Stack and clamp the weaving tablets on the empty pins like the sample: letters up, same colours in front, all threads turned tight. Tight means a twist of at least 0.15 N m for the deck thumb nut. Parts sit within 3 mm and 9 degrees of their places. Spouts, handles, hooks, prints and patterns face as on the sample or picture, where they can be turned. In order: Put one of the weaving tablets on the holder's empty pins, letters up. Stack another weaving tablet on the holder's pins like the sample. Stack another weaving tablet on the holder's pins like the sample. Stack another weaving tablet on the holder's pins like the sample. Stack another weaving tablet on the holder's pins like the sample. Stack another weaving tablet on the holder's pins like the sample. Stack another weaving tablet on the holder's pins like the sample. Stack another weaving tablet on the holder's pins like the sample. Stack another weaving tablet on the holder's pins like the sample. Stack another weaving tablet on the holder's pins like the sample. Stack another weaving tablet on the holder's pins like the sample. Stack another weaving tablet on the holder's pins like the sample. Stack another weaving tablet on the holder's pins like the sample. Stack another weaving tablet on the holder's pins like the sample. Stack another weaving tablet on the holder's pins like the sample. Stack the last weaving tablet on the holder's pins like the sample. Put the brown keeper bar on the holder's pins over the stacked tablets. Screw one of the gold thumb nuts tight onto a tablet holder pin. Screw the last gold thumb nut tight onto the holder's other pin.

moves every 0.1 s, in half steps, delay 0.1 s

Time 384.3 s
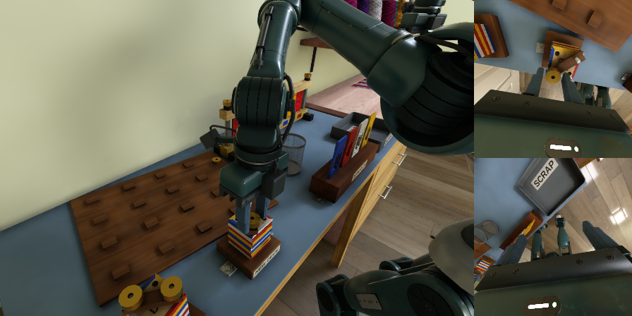C533 R629537443499600500596501529110e703500437 L508582325499600501561500579037e528497390

L500500500500386500500
L500500500500384500500
L500500500500386500500e499510504
L498500500500386500500
L498500500500386500500
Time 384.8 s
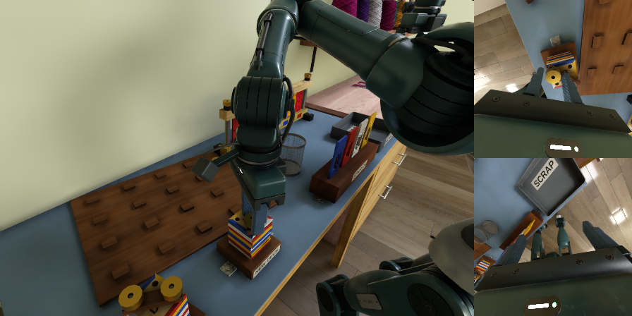C533 R629537443499600500596501529110e703500437 L508582325500600501458499591037e528502393

L500500500500386502500
L500500500500386502500
L500500500502386500500
L500500500502384500500
L500500500500386500500
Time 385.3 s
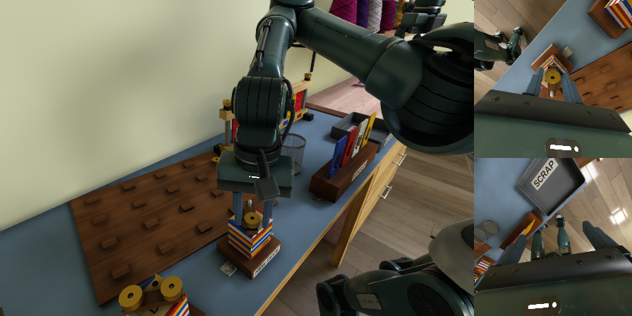C533 R629537443499600500596501529110e703500437 L508582325499600501400499505037e527506394

L500500500500386500500
L500500500500384500500
L500500500500386500500
L500500500500384500500e501506504
L500500500500384500500
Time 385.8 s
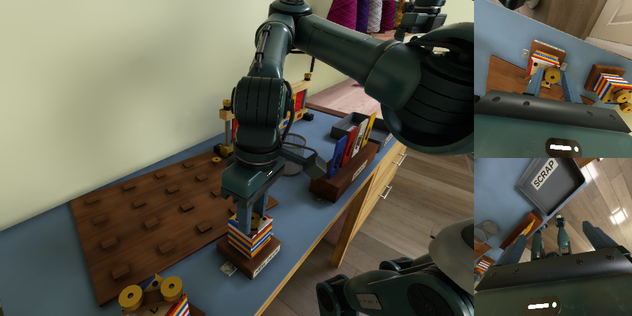C533 R629537443499600500596501529110e703500437 L508582325499600501450500413037e527510395

L500500500500386500500
L500500500500386500500
L500500500500386500500
L500500500500386500500
L500500500500390500500
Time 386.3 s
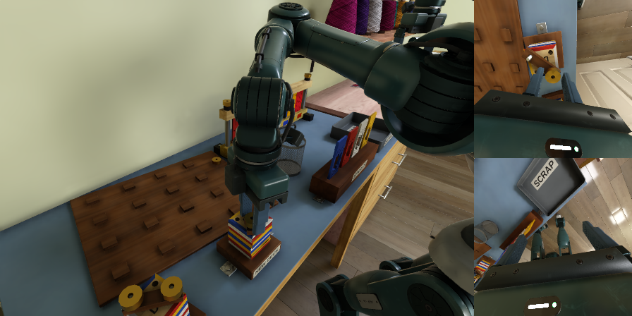C533 R629537443499600500596501529110e703500437 L508582325499600501553501415037e527512395

L500500500500424500500
L500500500500462500480
L500500500500484500500
hold
hold
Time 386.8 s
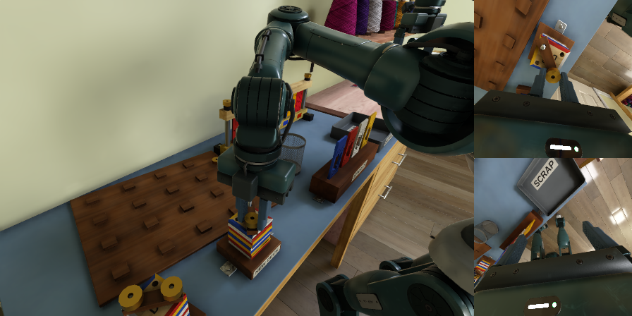C533 R629537443499600500596501529110e703500437 L508582325499600501587501451027e527513396

L500500500500508500500
L500500500500546500500
L500500500500588500500
L500500500500606500500
L500500500500608500500
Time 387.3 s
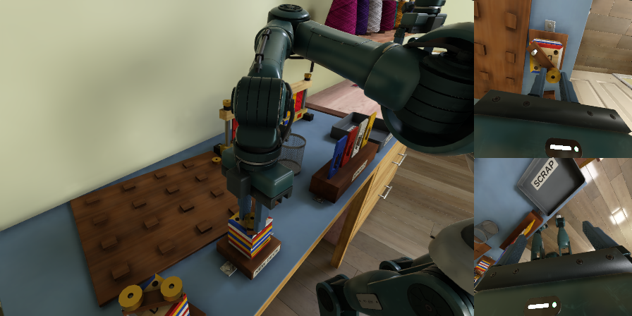C533 R629537443499600500596501529110e703500437 L508582325499600501557501418026e527513396

L500500500500606500500
L500500500500606500500e502486500
L500500500500608500500
L500500500500608500500
L500500500500610500500
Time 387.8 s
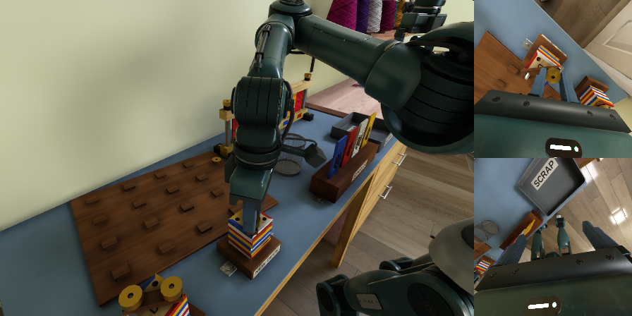C533 R629537443499600500596501529110e703500437 L508582325500600501461501408026e527510395

L500500500500608500500
L500500500500606500500
L500500500500608500500
L500500498500608500500
L500500498500608500500
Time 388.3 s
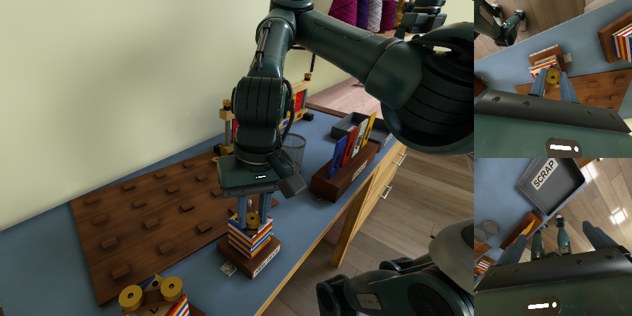C533 R629537443499600500596501529110e703500437 L508582325499600501401500486026e527507394

L500500498500608500500
L500500500500610500500
L498500500500606500500
L498500500500608500500
L498500500500608500500
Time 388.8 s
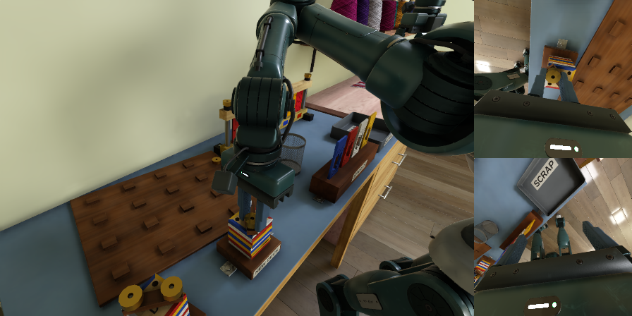C533 R629537443499600500596501529110e703500437 L508582325500600501437499577026e527504393

L498500500500610500500
L498500500500608500500
L498500500500606500500
L498500500500606500500
L498502500500608500500e502478492
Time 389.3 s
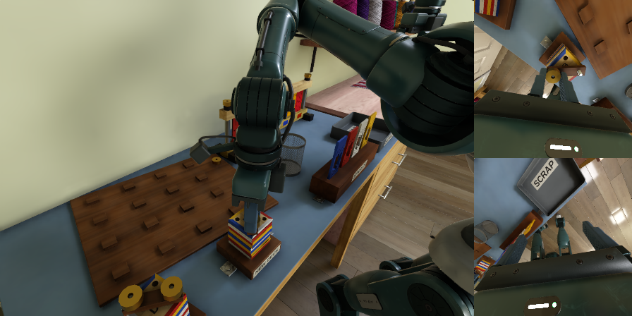C533 R629537443499600500596501529110e703500437 L508583325500600501534499594026e528501392

L498502500500610500500
L498502500500608500500
L498502502500608500500
L500502502500602500500
L500502502500564500500
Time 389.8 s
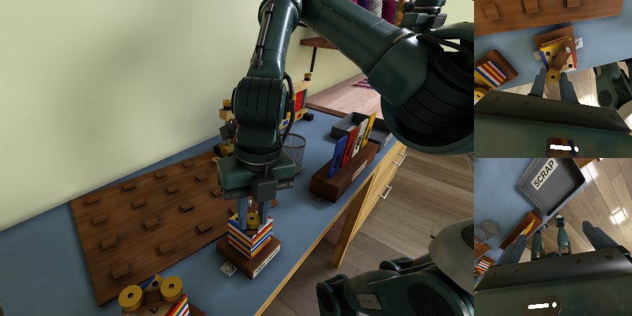C533 R629537443499600500596501529110e703500437 L508583325499600501598500521026e528495389

hold
hold
hold
L500502502500500500510
hold
hold
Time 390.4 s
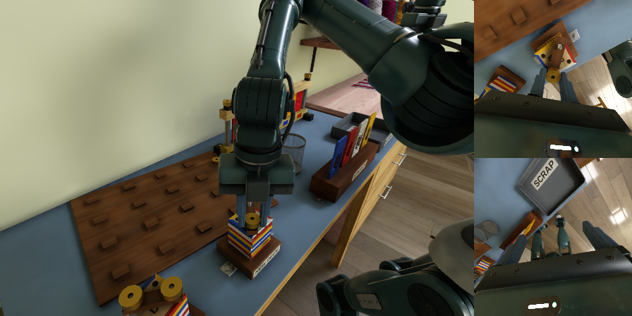C533 R629537443499600500596501529110e703500437 L508583325499600501600501502027e528494389

hold
L500498498500472500500
L500498498500426500500
L500500500500396500500
L500500502500388500500
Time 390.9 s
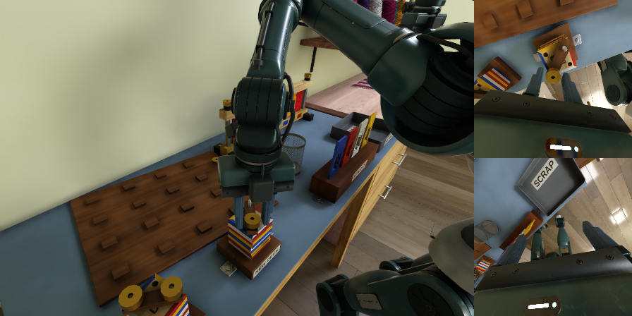C533 R629537443499600500596501529110e703500437 L508583325499600501596500528036e528495389

L500500500500386500500
L500500500500384500500
L500500500500386500500
L500500500500386500500
L500500500500386502500e500510502
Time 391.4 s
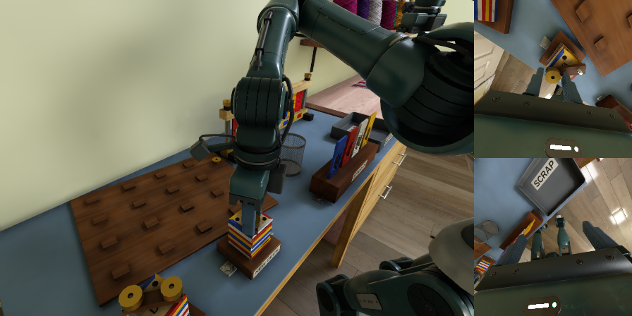C533 R629537443499600500596501529110e703500437 L508583325500600501521500598036e528501392

L500500500500386502500
L500500500502384500500
L500500500502386500500
L500500500500384500500
L500500500500386500500
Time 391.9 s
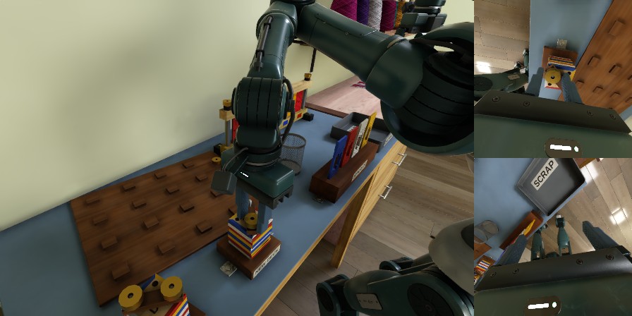C533 R629537443499600500596501529110e703500437 L508583325499600501423499563036e527504393

L500500500500406500500
L500500500500442500500
L500500500500474500480
hold
hold
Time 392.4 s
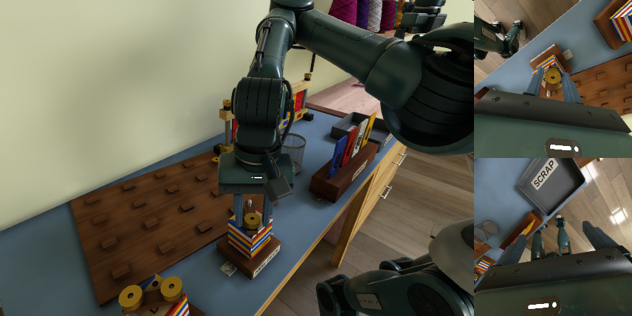C533 R629537443499600500596501529110e703500437 L508583325500600501400500498031e527507394

L500500500500500500500
L500500500500522500500
L500500500500560500500
L500500500500586500500
L500500500500596500500
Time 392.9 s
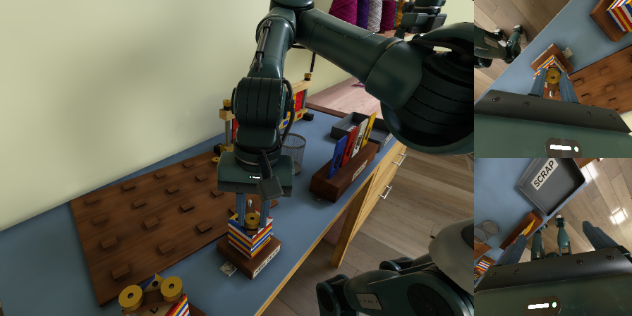C533 R629537443499600500596501529110e703500437 L508583325499600501402499519026e528506394

L500500500500596500500
L500500500500596500500
L500500500500596500500
L498500500500596500500
L498500500500598500500e500482492
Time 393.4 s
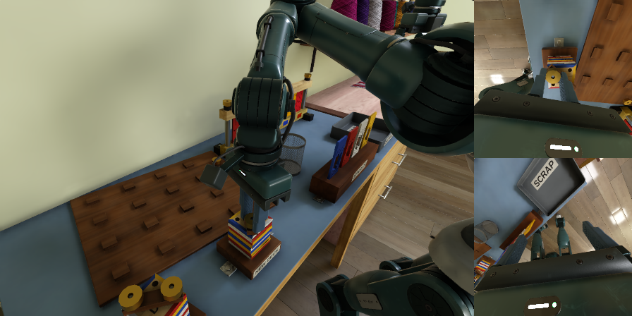C533 R629537443499600500596501529110e703500437 L508583325499600501454499589026e528504393

L498500500500598500500
L498500500500596500500
L500500500500596500500
L500500500500588500500
L500500500500574500500
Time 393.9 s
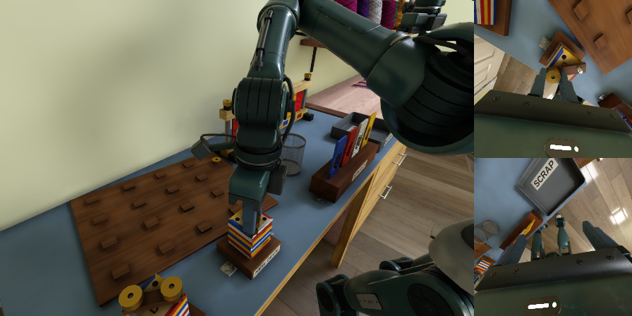C533 R629537443499600500596501529110e703500437 L508583325499600501543499590026e528499391

L500500500500564500500
L500500500500562500500
L498500500500550500500
L500500500500526500500
hold
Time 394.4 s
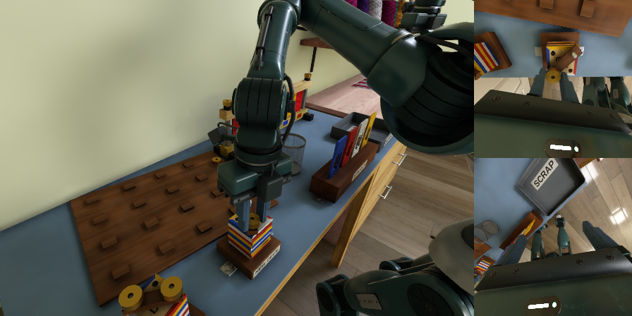C533 R629537443499600500596501529110e703500437 L508583325499600501585500552028e528497390

hold
L500500500498502500511
hold
L500500500500500500500
hold
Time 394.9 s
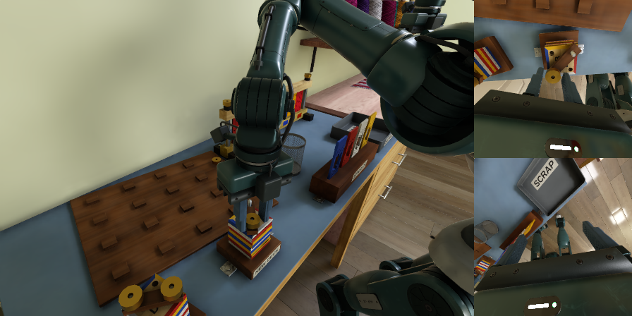C533 R629537443499600500596501529110e703500437 L508583325500600500587500549038e528497390

L498496502
L496474509502500500500
L493450523504502503500
L487450556507506505500
L478464589513508507500
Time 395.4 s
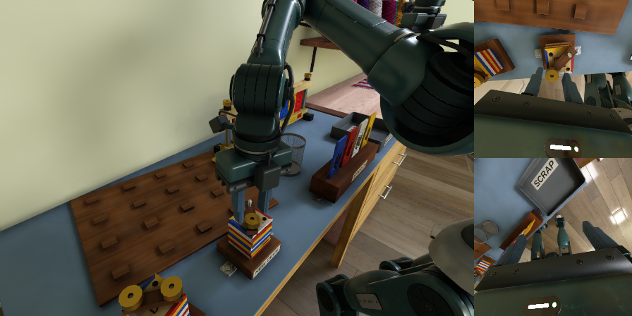C533 R629537443499600500596501529110e703500437 L507577327499600502587500549038e532494392

L473470603515510505500
L471470606515510507500
L473472605515510507500
L473472605515510505500
L473470607515510505500
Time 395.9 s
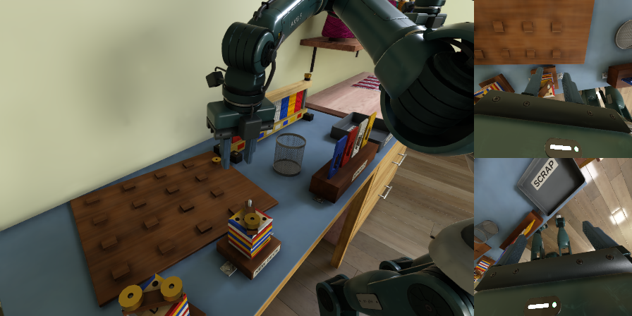C533 R629537443499600500596501529110e703500437 L500568354493599515591500541038e551491400

L473470607517510507500e544488505
L473472605517510507500e535488501
L473470603515510505500
L473470605515510505500
L473472603517510505500
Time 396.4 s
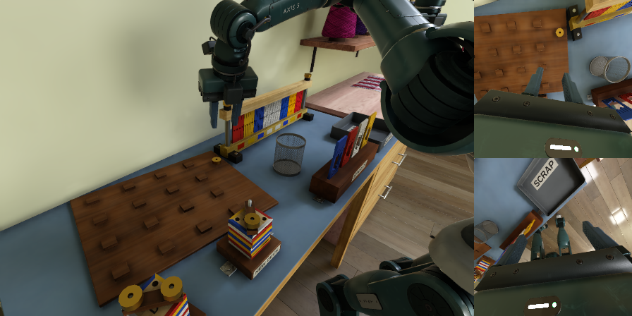C533 R629537443499600500596501529110e703500437 L493559384490595529595500532038e563489401

L473478605518510504500
L477492597516508503500e498504502
L483536566509506504500e490518508
L492580531505502503500e481536515
L496604509e476546518
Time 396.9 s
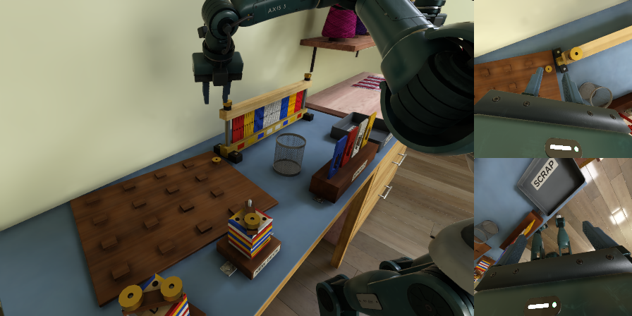C533 R629537443499600500596501529110e703500437 L487558409490590542597500523038e563491403

L498610500
L498606498500500500500
L500604498
L500588498e476546507
L500568498
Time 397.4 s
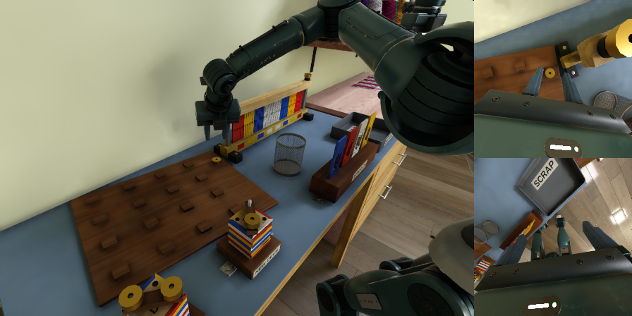C533 R629537443499600500596501529110e703500437 L486587411490590543597499523038e556506407

L500538500
L500514500
L500502500
hold
hold
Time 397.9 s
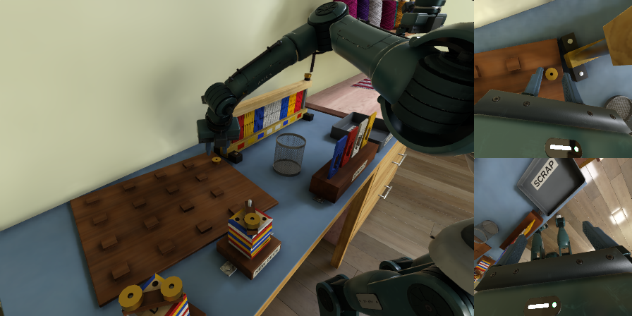C533 R629537443499600500596501529110e703500437 L486597411490590543597500523038e554512408

L500510498500504500500
L501518496500508500500
L500520498
L500518500
L500524500
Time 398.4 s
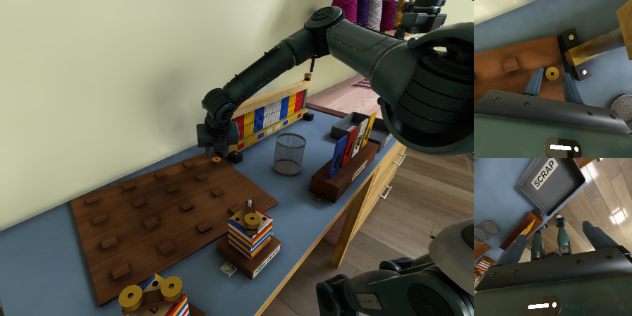C533 R629537443499600500596501529110e703500437 L486600410491590544598500520038e552514408

L500530500
L500522500
L500510500
hold
hold
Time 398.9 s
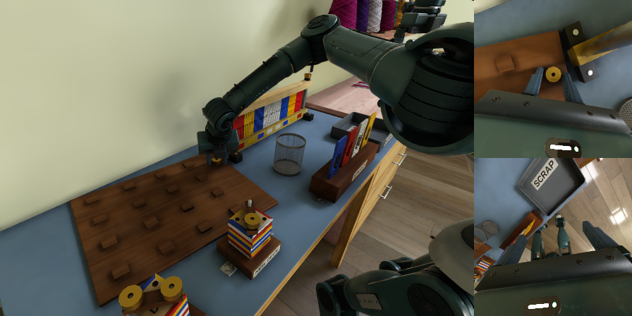C533 R629537443499600500596501529110e703500437 L486606410491590544598500520038e551518408

L500500500
hold
L500500500500500500475
hold
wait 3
Le507516504
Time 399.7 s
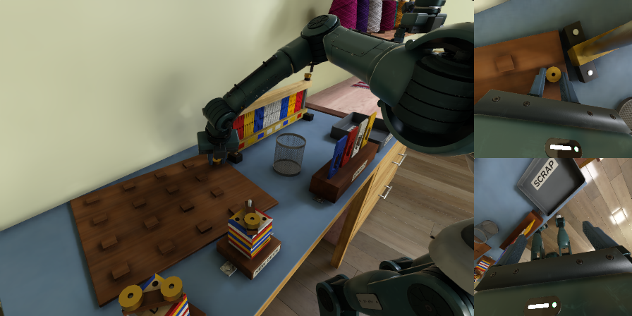C533 R629537443499600500596501529110e703500437 L486606410491590544598500520028e551518408

Le519538508
Le526556511
L500500500e523560507
L500484500e516530503
L500460500
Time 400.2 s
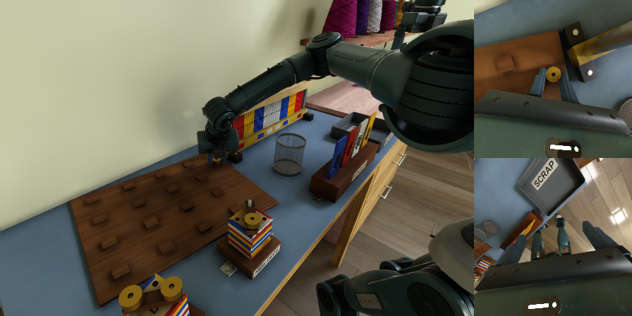C533 R629536443499600500596501529110e703500437 L486605410491590544598500520028e556528410

L500430502
L500410500
L500398498
L500392500e511434494
L500392500
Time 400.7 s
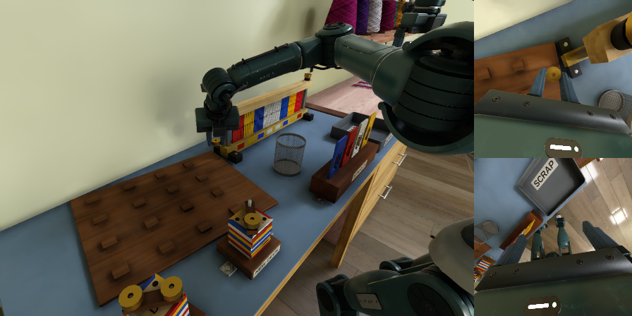C533 R629537443499600500596501529110e703500437 L486586410491589544598500520028e560520411

L500392500
L502398492500484500500
L502414480500458500500
L501442464500432500500
L502480449500410500500
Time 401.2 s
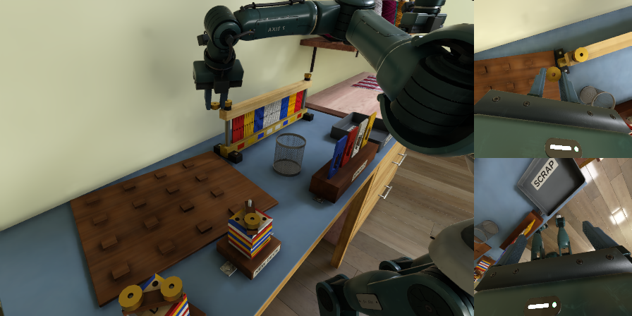C533 R629537443499600500596501529110e703500437 L487558408485590542594500534028e566506408

L502502451500412500500
L502508462500434500500e529576516
L502508470500448500500e513618519
Re500500500 L503508474500452500500e504612509
L504508468500446500500e504594501
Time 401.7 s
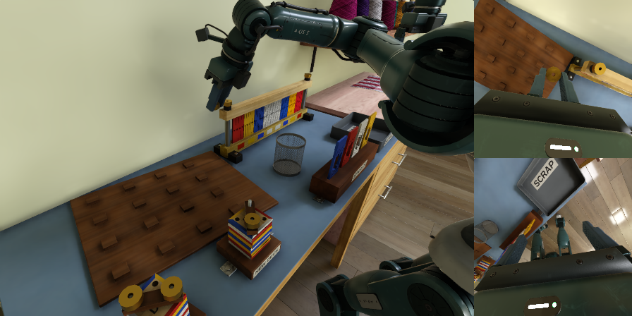C533 R629537443499600500596501529110e703500437 L487556396462590523550499587028e576521412

L507510453500422502500e502602492
L510512441500404502500e485618481
L513514435500394500500e470610476
L515516436500392500500e471566482
L519514436500392500500e473530491
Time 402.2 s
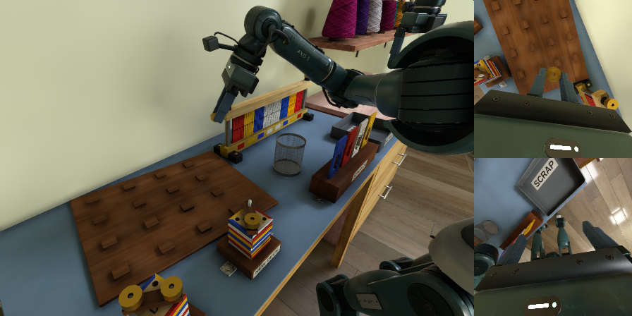C533 R629537443499600500596501529110e703500437 L490559383457590489476500597028e574550408

L520512439500392502500e470510496
L522514441500394502500e465496499
L524514442502394500500e453492499
L525514446502396500500e456464507
L525514448500394502500e464424517
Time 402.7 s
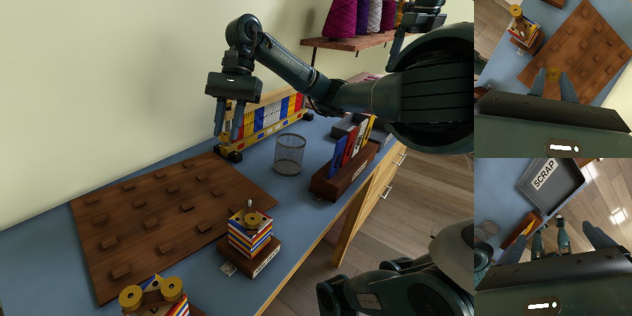C533 R629537443499600500596501529110e703500437 L496563366487590458405501530028e564553407

L524512450500396502500e455404513
L524512452500396502500e442400503
L523514456500396502500e436404493
L523514458500396502500e429414480
L521514457500394502500e421430468
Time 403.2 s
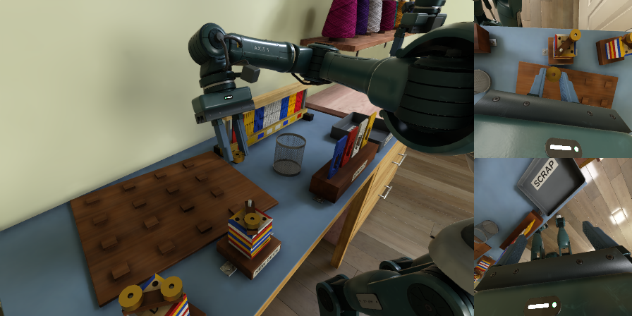C533 R629537443499600500596501529110e703500437 L502567352529590467424501435028e550529409

L518514459500392502500e419436457
L516514460500394502500e422442450
L513514464500402502500e429456447
L510518469500418500500e442480456
L504520478500442500500e459500469
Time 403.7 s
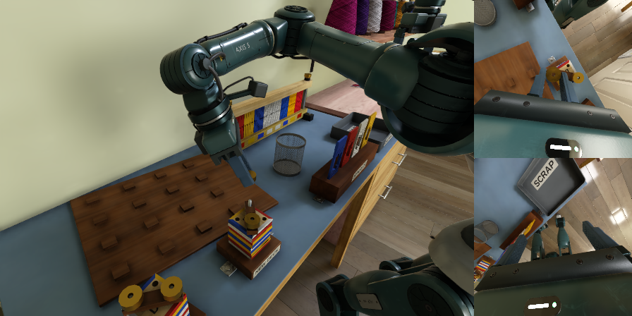C533 R629537443499600500596501529110e703500437 L507571341543590507513501401028e529512396

L500512488498470502500
hold
L500498500500498500500
hold
L500500500
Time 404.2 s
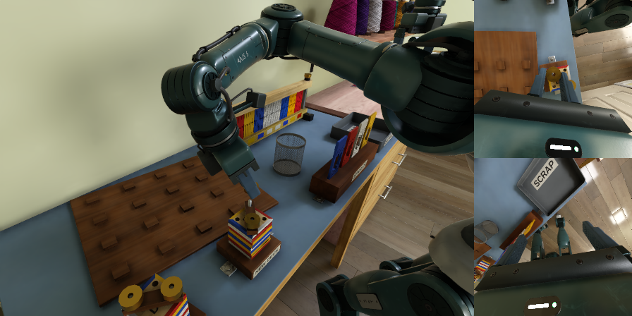C533 R629537443499600500596501529110e703500437 L508574338539590518541501409028e523512392

hold
L500502500
L500510500
L500516500
L500516500
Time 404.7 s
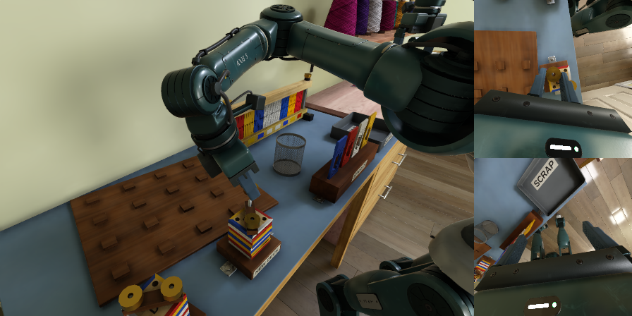C533 R629537443499600500596501529110e703500437 L508575338540590519541501409028e523513392

L500514500
L500514500
L500514500
L500512500
L500510500
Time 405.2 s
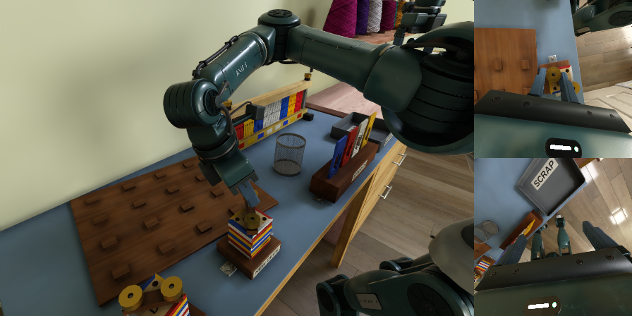C533 R629537443499600500596501529110e703500437 L508579338540590519541501409028e522515392

L502514500
L502514500
hold
hold
hold
L502506502500500500510
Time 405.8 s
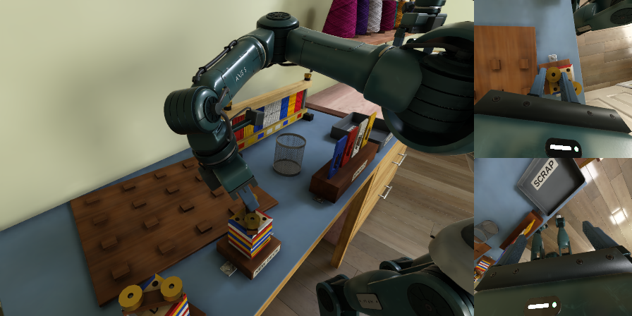C533 R629537443499600500596501529110e703500437 L507581338539590519541501409028e521516392

L502506502500500500509
hold
hold
L500498500500500502500
L500500500496500507500
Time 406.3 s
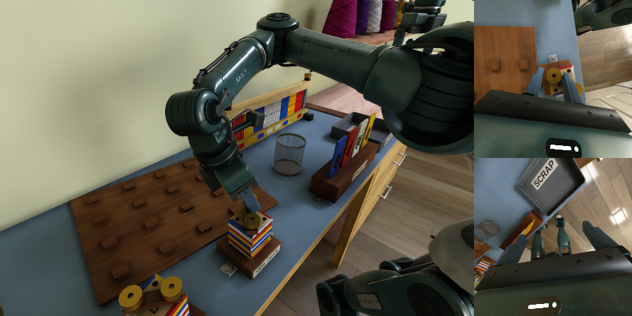C533 R629537443499600500596501529110e703500437 L508582338539590519541501409037e522516392

L500500500494500511500
L500500500493500513500
L498500500495500513500
L500500500495500513500
L500500500493500513500
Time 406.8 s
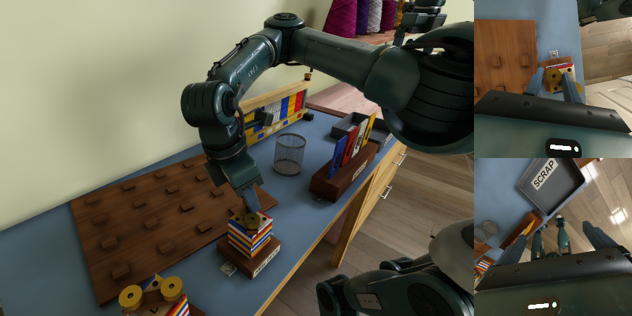C533 R629537443499600500596501529110e703500437 L508582338529595514541501409037e526516395

L500500500493500513500
L500502498495500513500
L500502500495500515500
L500500500493500515500
L500500500493500513500
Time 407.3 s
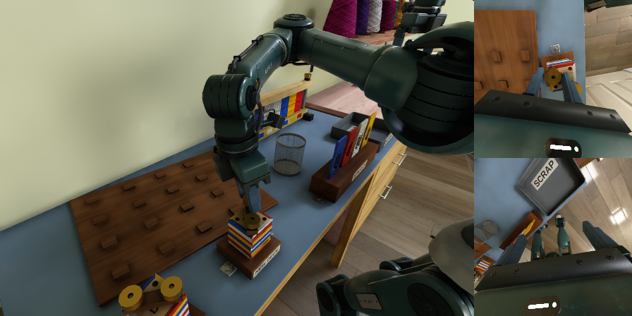C533 R629537443499600500596501529110e703500437 L508582338516598509541502409037e531517399

L500500500493500513500e524496513
L500500500493500513500
L500498500493500513500
L500498500493500513500
L498500500496500511477
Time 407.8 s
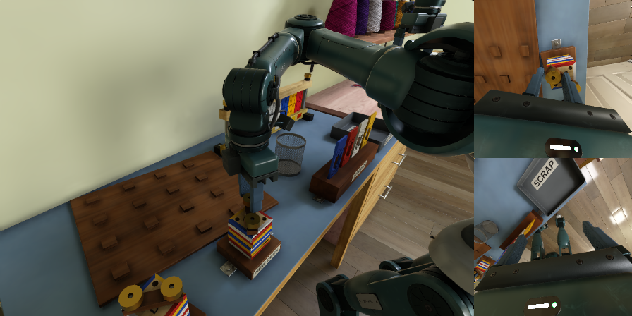C533 R629537443499600500596501529110e703500437 L508582338503600502541501409037e538517403

L500500500499500506500
hold
hold
hold
L500502500
L500502502500514500500
